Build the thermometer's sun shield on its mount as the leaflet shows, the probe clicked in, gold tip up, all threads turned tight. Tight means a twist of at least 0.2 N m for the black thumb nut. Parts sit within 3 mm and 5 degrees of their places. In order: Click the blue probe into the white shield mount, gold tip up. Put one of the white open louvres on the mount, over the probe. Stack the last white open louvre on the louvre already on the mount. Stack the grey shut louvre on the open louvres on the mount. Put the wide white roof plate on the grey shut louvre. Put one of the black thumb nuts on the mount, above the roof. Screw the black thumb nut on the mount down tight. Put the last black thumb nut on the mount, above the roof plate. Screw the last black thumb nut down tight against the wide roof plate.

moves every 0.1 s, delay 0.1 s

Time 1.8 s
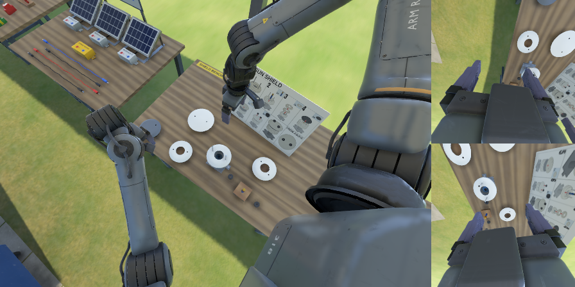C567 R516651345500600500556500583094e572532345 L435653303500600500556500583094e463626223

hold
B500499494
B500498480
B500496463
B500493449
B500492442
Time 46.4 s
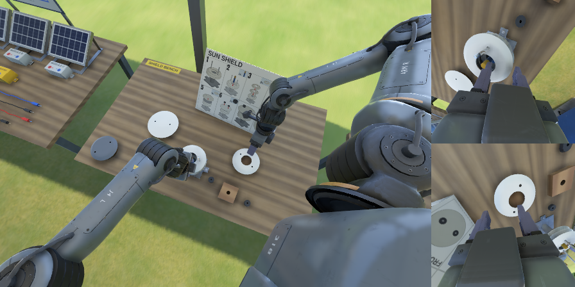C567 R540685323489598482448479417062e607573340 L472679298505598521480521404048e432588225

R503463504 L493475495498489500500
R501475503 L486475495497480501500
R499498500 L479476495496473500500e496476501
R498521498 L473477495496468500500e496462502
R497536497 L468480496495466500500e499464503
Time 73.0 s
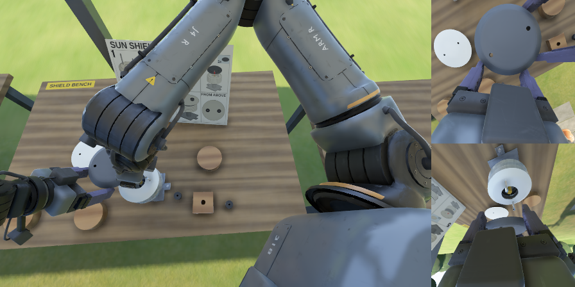C567 R446623280460591507489502401080e512541334 L425623270521592533581503442080e410541174

R514519486e489497489 L517519490500505499500
R506517493499501500500 L510517496
R501510497 L505511499
R499503498 L503504500
R498500499500499501500
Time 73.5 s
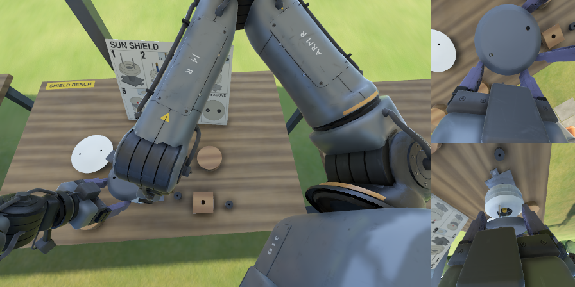C567 R453632274461592509483502402080e507540330 L432632266523592532577503437080e409545172

R498500499
hold
L502501502
R498503500 L502503503500502500500
R498506501 L502506503
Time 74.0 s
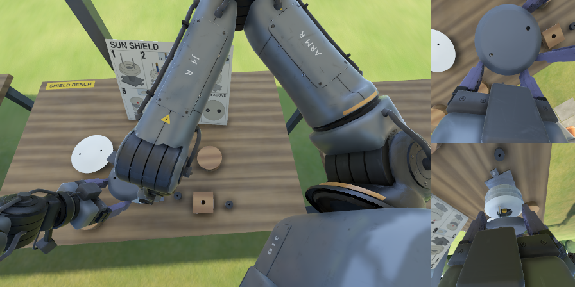C567 R454632274460591509483502402080e507540330 L432632266523592532577503437080e409545172

R498507501 L502507502
R498507500 L502508501
R497508499 L502509501
R498510499 L502511501e499503502
R498512499 L502513501e499504503
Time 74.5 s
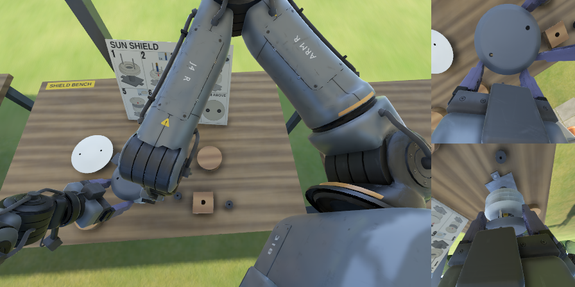C567 R454637274460591509483502402080e506543330 L432636266523592531577503436080e409547173

R498513499500500501500 L502514501e499507505
R498514499 L502514501
R498512499 L502513501
R498507499 L502508501
hold
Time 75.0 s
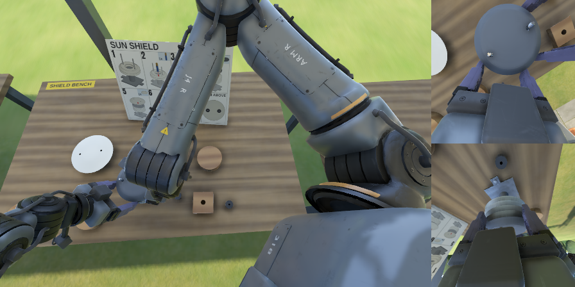C567 R454644274460591509482502402080e504548330 L432644266523592531577503436080e408550175

hold
R500500499 L500500500
R502499500 L498500498
R505498499 L496498496
R508496498 L494496495
R509491498 L493491493
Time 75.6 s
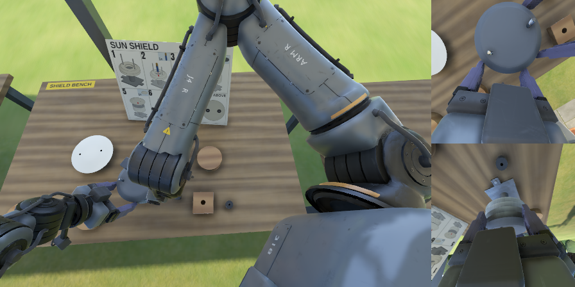C567 R455644274460591509483502402080e504548330 L431643265523592531576503435080e408551174

R511486499 L493486492
R513481499500501499500 L491485493
R512476500499504499500e509478498 L486488497500499500500
R507474506499509497500e510472496 L475494505500495500500
R500474514499515495500e511467492 L463500512499491500500
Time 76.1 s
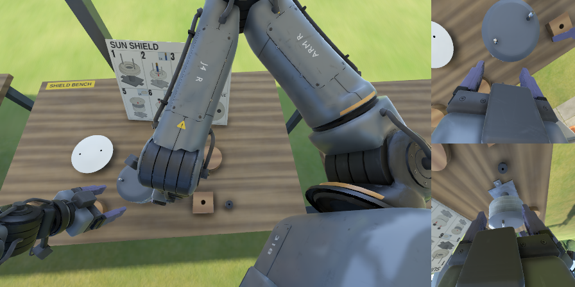C567 R461635273460591509480501402080e508541331 L426637262523592532577503436080e408548169

R489478523497522493500e509472492 L456507518499488500500e501503516
R480483528495528491500e505477490 L454511521499487500514
R474488531494531491500e499488491 L454515522499486500500
R472494531493532491514e493498492 L455518523499486501500
R471500530492532492500e488505493 L458522522499486500500
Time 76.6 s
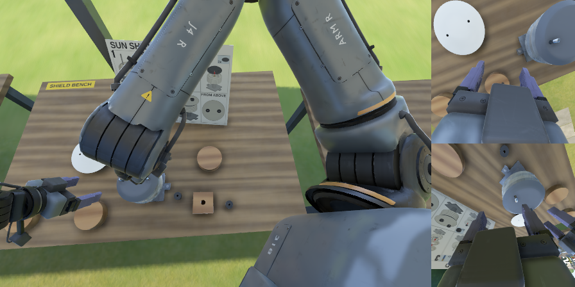C567 R454624286480597516439501420080e511528326 L402641271516592534589501454085e408551178

R468503529492532494500 L460525523499486500500
R467507527491532495500 L465529521499487500500
R468509526490532496500e483516494 L472531519499488500500
R467512525490532498500e484515492 L482529514499492501500
R465514524490532500500e483522494 L492523509500496501500
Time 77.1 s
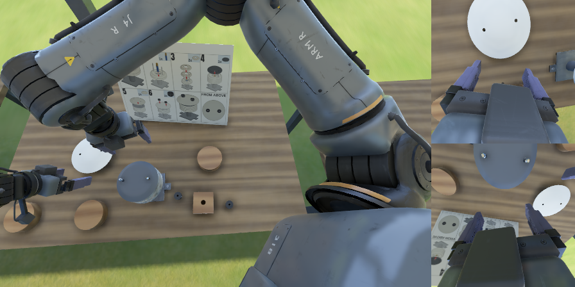C567 R436626301500600504404501471094e503535322 L381655282509593535598499478094e411563196

R465517522489532501500e484529497 L498513503
R465520521489532502500
R466524520490532503500
R467527518490532505500
R469531515491532506500
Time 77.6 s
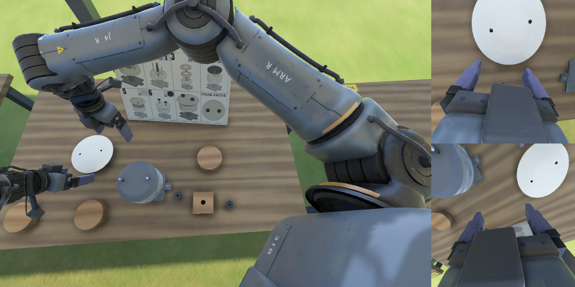C567 R417636313496599484405501533094e493551319 L379661285507593535598500481094e412568200

R471534513492531507500
R475537509494527507500 L500500500
R481537506496522506500
R487531502498513504500
R492521500499505503500
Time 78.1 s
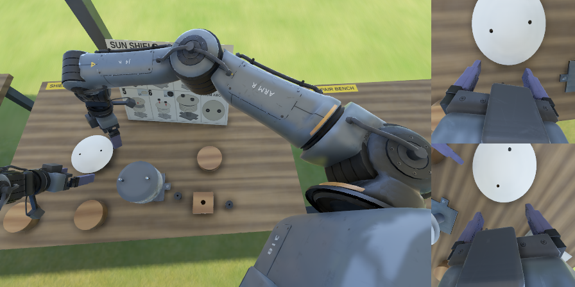C567 R402655319475594478436501577094e492571320 L379661285507593535598500481094e412568200

R496511499
hold
hold
hold
R497505498 L500505502
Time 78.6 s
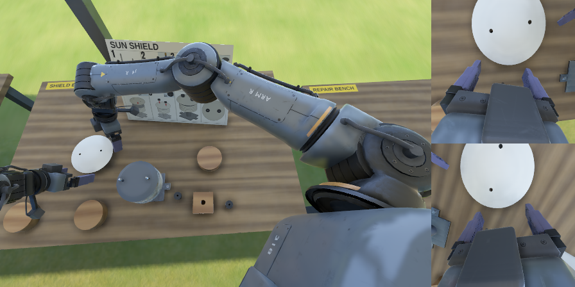C567 R401661319471593478439500579094e491575319 L379661285507593535598500481094e412568200

R494510497 L500511505
R494512496 L500512506
R495511496 L500511505
R495508497 L501508507
R494505496 L502505507
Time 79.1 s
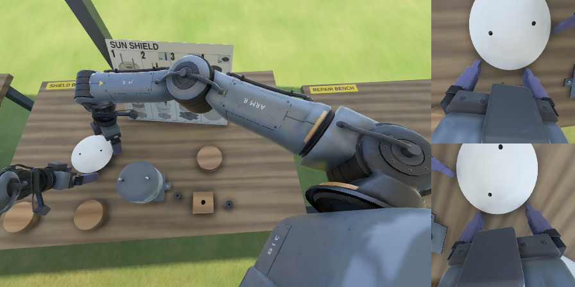C567 R398666317471593478439500579094e488579314 L379666287507593535598500481094e414572204

R495502497 L501502505
R497500498 L500500503
R498500498 L500500503
R498499498 L501499504
R498494497 L502494503
